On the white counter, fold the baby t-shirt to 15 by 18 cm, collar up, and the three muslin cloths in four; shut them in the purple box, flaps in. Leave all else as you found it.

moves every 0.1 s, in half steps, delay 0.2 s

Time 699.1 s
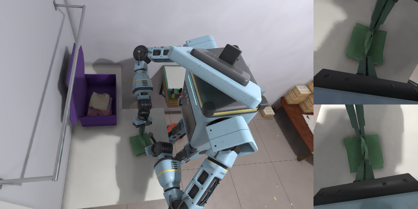C556 R510781370498586449414472457003e503704469 L520781351466588533588517545003e553715259

R509512504498500504500 L509512504499498502500
R509512504 L509512504499498502500
R507510503499500502500 L507510503
R503506503 L504506502
hold
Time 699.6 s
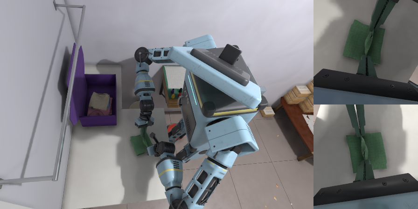C556 R512784371497585448415470456003e505707470 L523785352465588532587518545003e554718260

hold
hold
R504504502499500502500 L504504502
R506506502 L506506502501500498500
R507506503497500501500e503504503 L506506502
R504504502499500502510 L502504501501500498510
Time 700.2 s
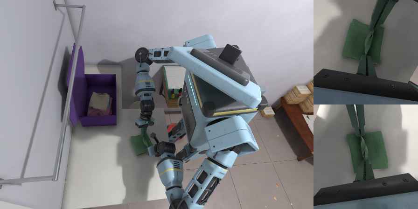C556 R513785371496585447416469456003e506708471 L524786352465588533587518545003e555719260

R502502501499500502500 L502504501501500498509
hold
L500500500
hold
hold
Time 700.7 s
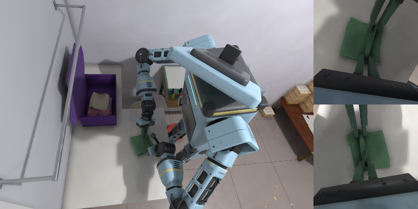C556 R514786372495584446416468457013e507709471 L524786353466588533587517546012e555719260

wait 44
R500502500500500500512 L500500500500500500512
hold
hold
hold
hold
R504500502 L502500501
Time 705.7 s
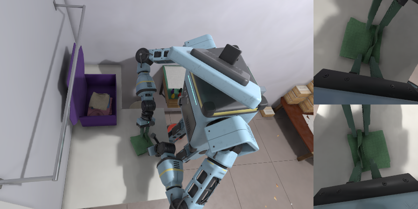C556 R514786372495584446416468457025e507709471 L524786353466588533587517546024e555719260

R507500503501500498500 L506500502501500498500
R513500506502500494500 L513502506504500495500
R517500507503500493500 L516502509505500493500
R520502509503500493500 L520502509504500491500e496496500
R522502510506500492500 L523502512505500489500
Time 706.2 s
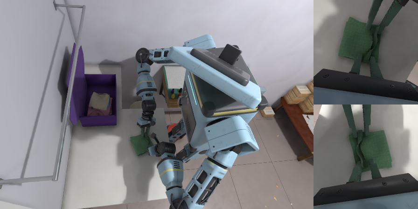C556 R516786372497585447415470456025e507709471 L526787353468588535588514546024e555720260

R524502510507500490500 L523502512507500490500
R525502508505498489500 L524502510507500488500
R523502508504500491500 L521502507506500487500
R518500508504500491500 L518502508505500489500
R512500507504500491500 L515502506503500493500
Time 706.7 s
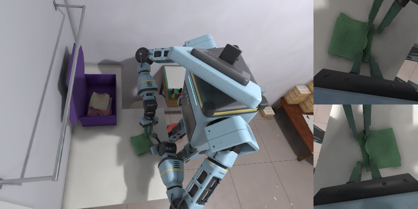C556 R522787375505587451413480455025e506708471 L532787356477589539589503546024e555719260

R507500505505500493500 L511500505502500494500
R505498504505500493500 L508496501502500494500
R500490504505500493500 L504492500502500494500
R497482503504500495500 L502484496
R497476503504500495500e485474494 L502478496500502496500
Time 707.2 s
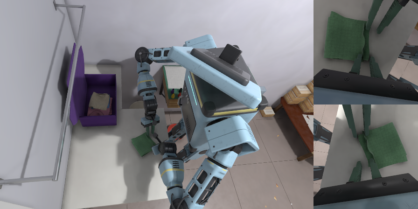C556 R525786377511589455412488454025e505705470 L535787357483589542588495546024e555719260

R497472501504500495500 L502474494
R497470501504500495500 L501472492497500497500
R497472501506500496500 L501470492
R496476500505500498503 L501470494
R494480498505500498500 L498470490496500498500e490478493
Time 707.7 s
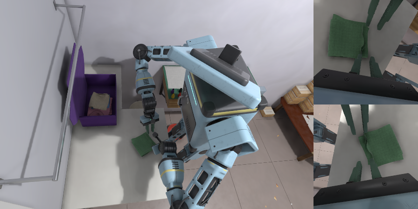C556 R524779377515590458411493454025e502699469 L535780356486590541589493546024e554715258

R493484495507502499500 L494472484494502498503e486472492
R486484492509502499500 L487470479496504500500
R483486488511502500503 L482470475493504501500
R480484487511502500500 L476466470492506503500
R479486484512504498500 L471466466492508503500
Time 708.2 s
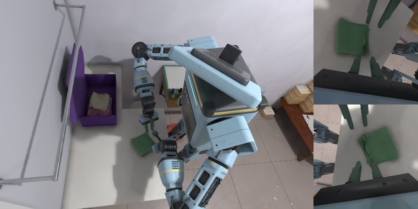C556 R522774376515592465411498455031e499694465 L534772352487592538589494545027e552708255

R475486483513504501500 L466466462490508502500
R473488482513502501503 L465464459490508502500
R474490480513502501500 L462464457490510502500
R475490478513502501500 L462468457489510504503
R476490479513502501500 L459468458489510504500
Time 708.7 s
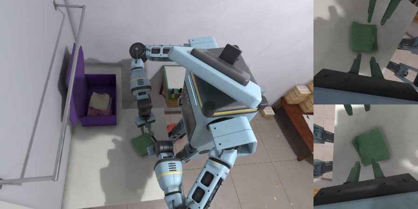C556 R515771372515596475410502457034e496690456 L526763342487594531592500538027e551697250

R477494482512502503503 L459470458489508504500
R479496482510502502500 L463472460491508505500e502466490
R481498483508502501500 L465474461491508505500e502468490
R485498485507500503500e496488468 L464476463491506505500e503474493
R487500486507500503500 L465478465492506503500
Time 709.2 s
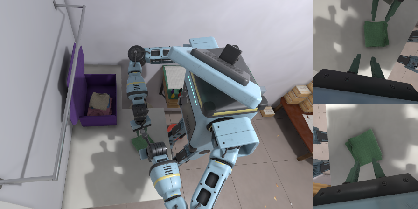C556 R509769366513598485409506459037e495688446 L515755331485596524595507530030e552688247

R488500486507500503500 L465480465492506503500
R490504487508500501500 L465482465491506505500
R488504488507500503500 L462480466491506505500
R488506486507500503500 L460480465491504505500
R490508487507500503500 L460482465491504505500
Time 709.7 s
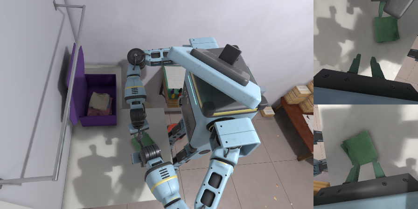C556 R506769363511599492409507460037e495686438 L506749321483597517596513523030e553684246

R490508487506498502503 L463484464491506505500
R490510487506498502500 L460484465493506506500
R492510488506500502500 L458484467493506506500
R494512489506500502500 L459486465493504506500
R494514489506500502500 L459486465493504506500
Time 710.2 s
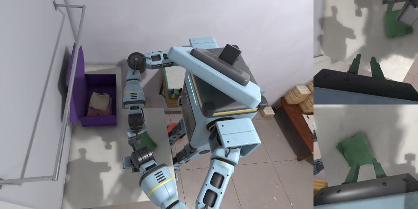C556 R503771359508600498409507459040e496687431 L495745312479597511597519517030e553681245

R495516487506500502500 L457488464491506507500
R497514488506500502500 L460490467491506507500
R497510492 L474494480
hold
hold
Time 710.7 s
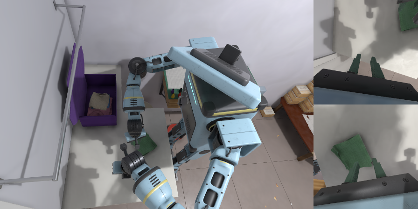C556 R502775356507600503409507460040e497690425 L484741303474596506596525511030e553680246

hold
hold
R521504496499492502495
R542508494498486504500
R551512492497484503494
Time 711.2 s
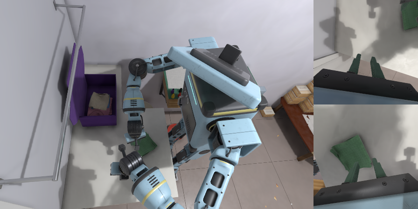C556 R503776356506600503410507458035e497690425 L484741303474596506596526511030e552680246

R547512492497486503500
R542512494498486504494
R537512494499488502500
R533512495499490502494
R530514496499492502500
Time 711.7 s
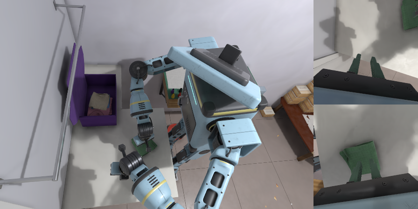C556 R515779354502600501416503446023e499691421 L484741303474596506596526511030e552680246

R523514497499494502495
R518514499
R513514501
R510516502
R508518501
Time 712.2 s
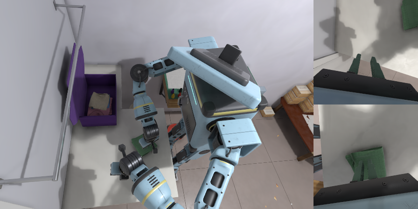C556 R521782353501600501418502442012e500694419 L484741303474596506596526511030e552680246

R506518501
R504516500
R504514502
R502512501
R500510500
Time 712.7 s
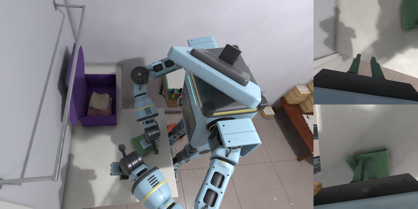C556 R523787354501600501418502443012e501697418 L484741303474596506596526511030e552680246

R501508498
R500506500500500500506
R502504501
R505502504500500500506
R507500505
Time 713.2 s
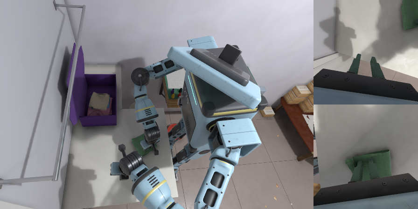C556 R523789354501600501418502443018e502698418 L484741303474596506596526511030e552680246

R505498504500500500506
R506498502
R506500502500500500506
R507500505
R507500505500500500506
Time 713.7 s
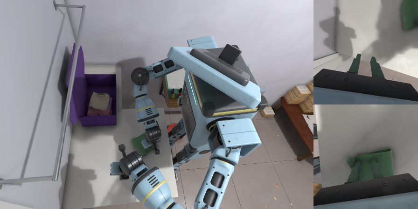C556 R525789355501600501418502443036e501698418 L484741303474596506596526511030e552680246

R505500504
R505500504500500500506
R507500505
R507500505500500500506
R505500504
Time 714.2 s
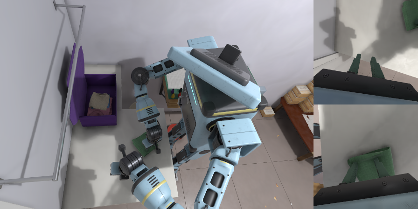C556 R526789356501600501418502443048e501698419 L484741303474596506596526511030e552680246

R505500504500500500506
R505500504
R505500504
R504500502
hold
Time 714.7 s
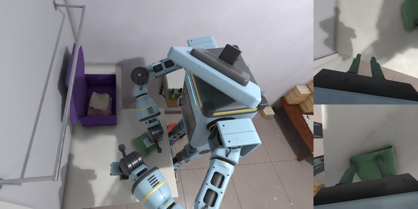C556 R528789357501600501418502443060e501698419 L484741303474596506596526511030e552680246

R500494500
R500488500
R500480500
R500476500
R500474500
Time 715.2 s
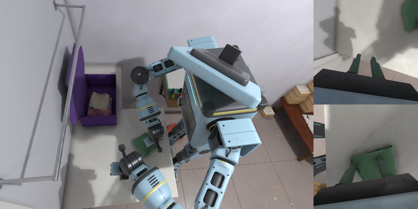C556 R528786357501600501418502443060e500697420 L484741303474596506596526511030e552680246

R500476500500500500496
R498480499e496480498
R494484499501500498494
R490486498
R483486499501500498497
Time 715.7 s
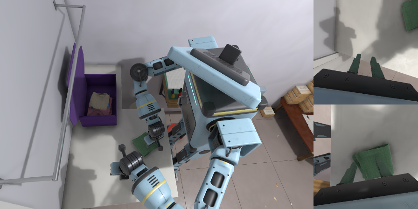C556 R527780357501600501418502442054e499692420 L484741303474596506596526511030e553679246

R477486499
R475486498501500498496
R470488498
R466490498503500499497
R461490499503500497500
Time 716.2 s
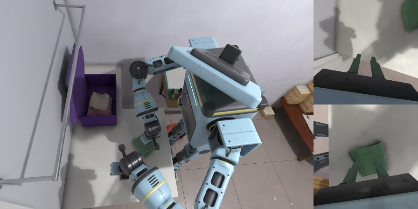C556 R521777356503600502418503442047e498689422 L484741303474596506596526511030e553680246

R460490498502500496497
R455492498501500498500
R457494499501500498500
R472496499501500498500
hold
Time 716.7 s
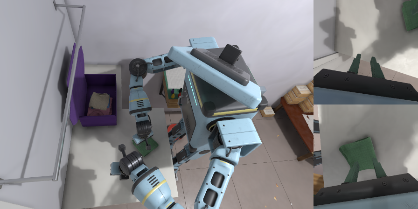C556 R510774356506600504419507442041e497688424 L484741303474596506596526511030e553680246

hold
hold
hold
R504510517499494502493
R509518534498490504500
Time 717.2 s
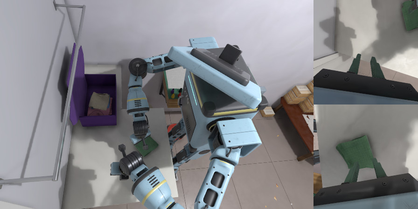C556 R509774356506600504419507442041e497688424 L484741303474596506596526511030e553680246

R509522539496488505493
R508522536496488505493
R508520527497492503493
R506520522499496502493
R504520517500498500493
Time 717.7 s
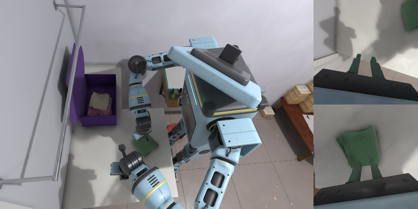C556 R511780365502600501424502435023e496689431 L484741303474596506596526511030e553680246

R504520515500498500493
R503520512
R504520511
R501518507
R500516504
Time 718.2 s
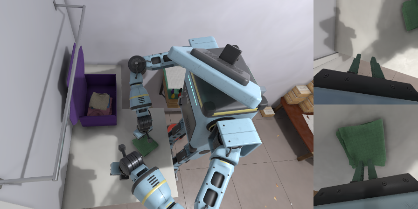C556 R512785368502600501425502434013e496692433 L484741303474596506596526511030e553680246

R499514502
R500512500
R502508501
R502506501500500500506
R502504501
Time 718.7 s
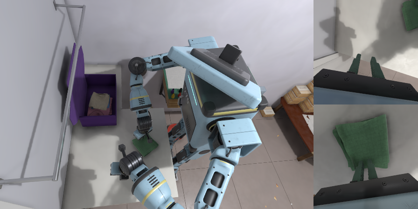C556 R512788369502600501425502434013e497694433 L484741303474596506596526511030e553680246

R504502502500500500508
R505500504
R506500507500500500506
R507500505
R505500504500500500506
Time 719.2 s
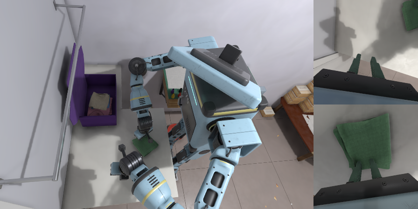C556 R513789370502600501425502434031e497695434 L484741303474596506596526511030e553680246

R505500504
R505500504500500500506
R505500504
R505500504500500500506
R507500505
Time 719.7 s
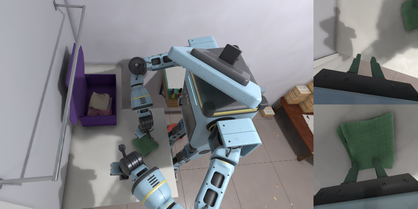C556 R515789371502600501425502434043e497695435 L484741303474596506596526511030e553680246

R507500505500500500506
R504500506
R504500506500500500506
R505500504
R507500503
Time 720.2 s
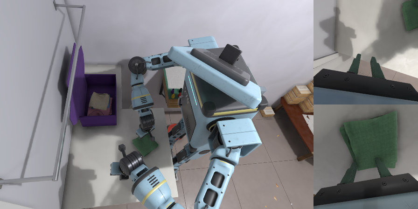C556 R516789372501600501425502434061e497695436 L484741303474596506596526511030e553680246

hold
hold
R499494502
R500488500
R498480499e494480498
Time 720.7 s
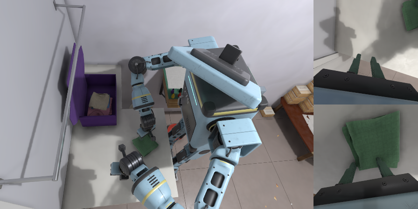C556 R517789373501600501425502434061e497695436 L484741303474596506596526511030e553680246

R500476500
R500474500
R500476500500502500496
R499478497
R498482495501500498497
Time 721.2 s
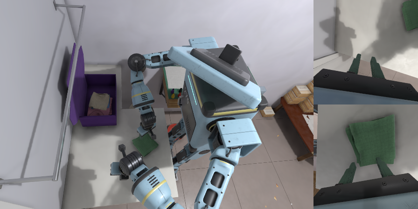C556 R517783373501600501425502434057e495690436 L484741303474596506596526511030e552680246

R495486491
R493486486503500499497
R490486483
R490486478501500498496
R487488475501500498500
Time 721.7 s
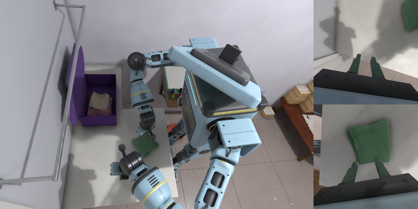C556 R515778370502600502425503434051e495687435 L484741303474596506596526511030e552680246

R483488473503500499497
R482490471
R483490469501500498497
R482494466502500496500
R482494466
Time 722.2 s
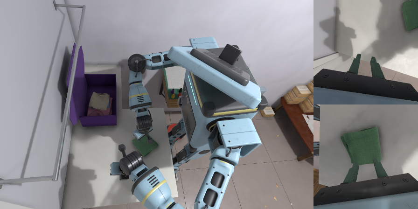C556 R511775363504600504425505434041e496687429 L484741303474596506596526511030e552680246

R490496478
R497498492500500500500
hold
hold
R499518491
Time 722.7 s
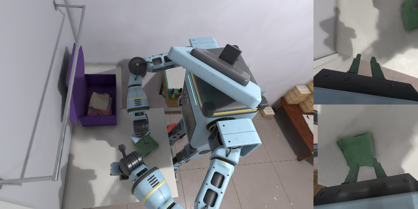C556 R509774358505600504425507434041e497687425 L484741303474596506596526511030e552680246

R501534483
R502540479
R501534483
R501530487
R499526491
R502524496
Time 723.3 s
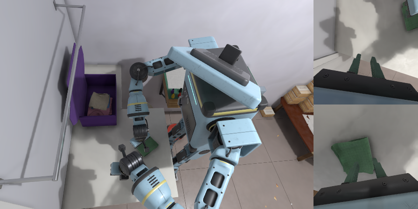C556 R509782354506600505425507434041e500694420 L484741303474596506596526511030e552680246

R500520500
R500518500
R500518500
R500514500
R500508500500500500496
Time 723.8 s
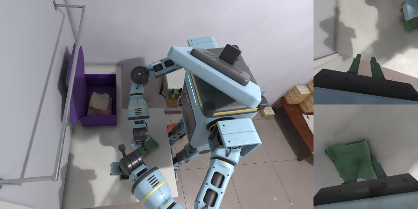C556 R509788353506600504425507434041e501698418 L484741303474596506596526511030e552680246

R502502501
R504500502500500500496
R503500503
R503500503500500500496
hold
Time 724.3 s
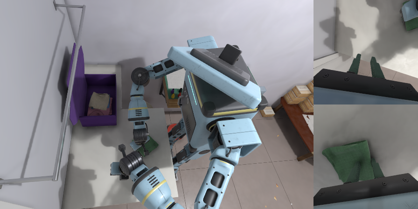C556 R510790353506600504425507434033e502698418 L484741303474596506596526511030e552680246

R501500503500500500496
R503502503
R503502503500500500497
R504500502
R503500503500500500496
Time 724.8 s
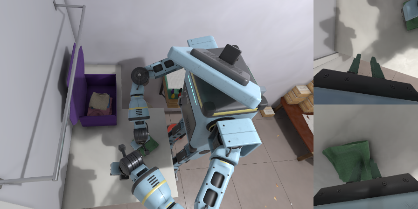C556 R510790354505600504425507434022e501698419 L484741303474596506596526511030e552680246

R503500503
R503500503500500500496
R504502502
R504502502500500500496
R503502503
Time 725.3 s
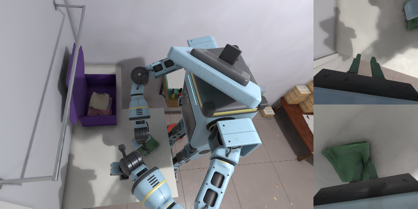C556 R511790355505600504425507434015e501698419 L484741303474596506596526511030e552680246

R503502503500500500497
R503502503
R503502503500500500497
R503502503
R505502504500500500497
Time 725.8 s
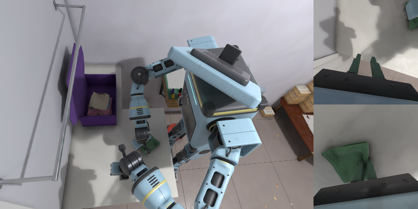C556 R512790355505600504425507434010e501698420 L484741303474596506596526511030e552680246

hold
R503502503
hold
hold
hold
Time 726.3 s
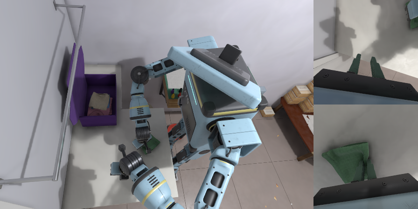C556 R513790356505600504425507434010e501698421 L484741303474596506596526511030e552680246

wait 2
R500502500502500501504
R502502501
R502502501500500500511
R502500501
R502498501500498500510
hold
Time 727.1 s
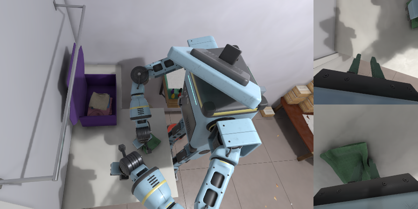C556 R513790356505600505425507435020e501698420 L484741303474596506596526511030e552680246

R500496500500500500500
R499492502
R501488503
R501486503497500501500
R501484503497500503503
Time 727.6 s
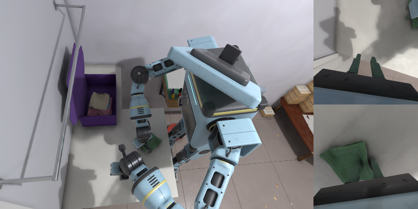C556 R513789357505600505425507434030e500697421 L484741303474596506596526511030e552680246

R500480504
R500476504499500502500
R498474504497500503500
R499478502
hold
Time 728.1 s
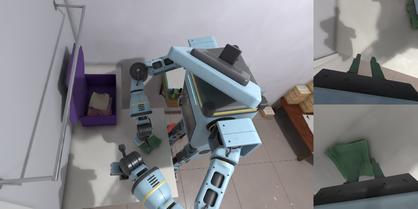C556 R513783358503600503425504434033e498692424 L484741303474596506596526511030e553680246

hold
hold
hold
R511506500
R519512497499500502497
R521514496e504504486
